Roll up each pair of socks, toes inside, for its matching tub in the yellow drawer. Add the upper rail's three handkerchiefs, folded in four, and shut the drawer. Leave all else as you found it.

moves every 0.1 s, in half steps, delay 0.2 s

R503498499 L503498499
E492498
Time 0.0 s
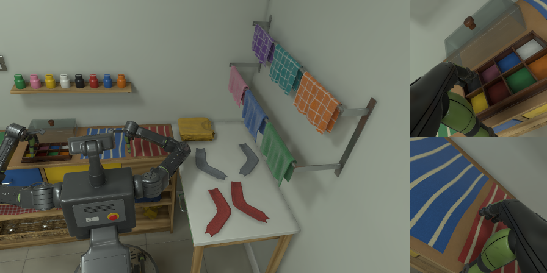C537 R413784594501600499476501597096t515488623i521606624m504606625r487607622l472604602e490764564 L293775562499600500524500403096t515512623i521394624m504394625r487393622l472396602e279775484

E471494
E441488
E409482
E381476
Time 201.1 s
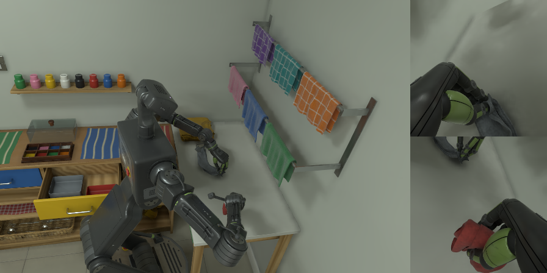C537 R555781485502600508532492594014t514526625i522554626m504556626r487549622l472550609e537709388 L546789560513599491418516555000t515462625i522448626m503450626r487453622l473451610e456736614

L494498504496500494500
hold
hold
L498498499
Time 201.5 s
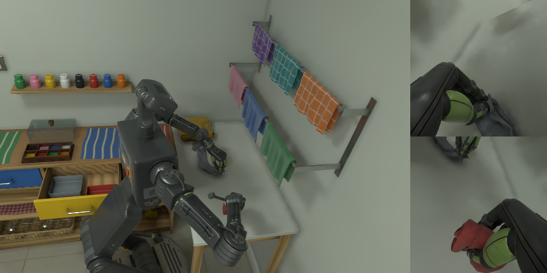C537 R555781485502600508532492594014t514526625i522554626m504556626r487549622l472550609e537709388 L545788561520597487419524554000t515462625i522448626m503450626r487453622l473451610e450736616

hold
hold
hold
L499498497
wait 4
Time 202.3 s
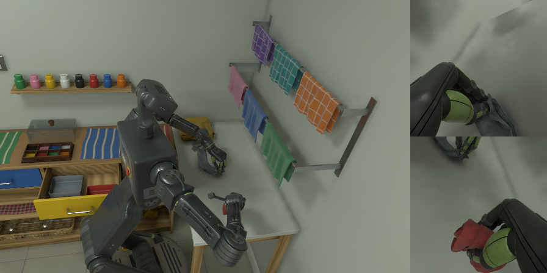C537 R555781485502600508532492594014t514526625i522554626m504556626r487549622l472550609e537709388 L545788560520597487419524554000t515462625i522448626m503450626r487453622l473451610e451737616

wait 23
R499498493 L502500492503500504500
R499498484 L506504483506500510500
R499498470 L510506469509500518500
R501498462 L516508459513498520500
R504498460 L519506452511498514500
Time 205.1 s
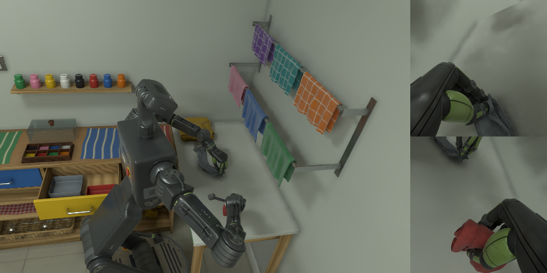C537 R555781483502600508532492594014t514526625i522554626m504556626r487549622l472550609e536709386 L546789558515598490418518555000t515462625i522448626m503450626r487453622l473451610e453737615

R506498461 L519502447505500507500
R507496463500502500500 L517500446503502504500
R509498464500504500500 L516500448501502503500
R508498466500506500500 L516500448
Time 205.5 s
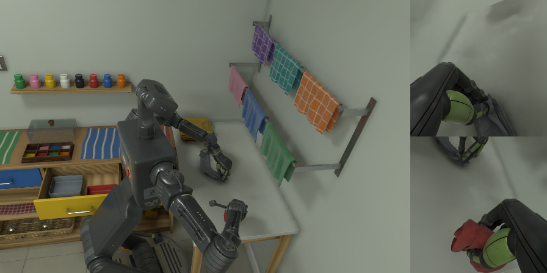C537 R557781474502600508532492594014t514526625i522554626m504556626r487549622l472550609e529708381 L550790548505600496417507555000t515462625i522449626m503450626r487453622l473451610e465740609

R507498468500506500500 L517500446502502501500
R508496470500506500500 L517500446e543504467
R510498471500508500500 L517498446500502500500
R510498474501510498500 L516498448500502500500
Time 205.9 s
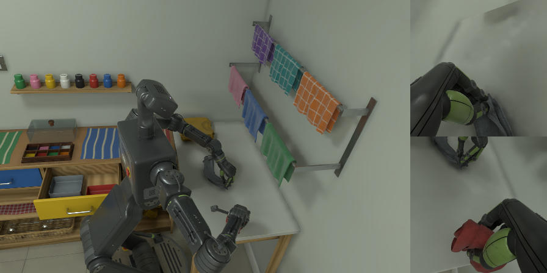C537 R559781466503600508536491593014t514526625i522554626m504556626r487549622l472550609e522707377 L554791536504600497417505556000t515462625i522449626m503450626r487453622l473451610e474742602

R510498476501512498500 L515498447500504500500
R511496477500512500500 L515498447500504500500
R511496481500510500500 L515498447500504500500
R512498484500510500500 L515498452
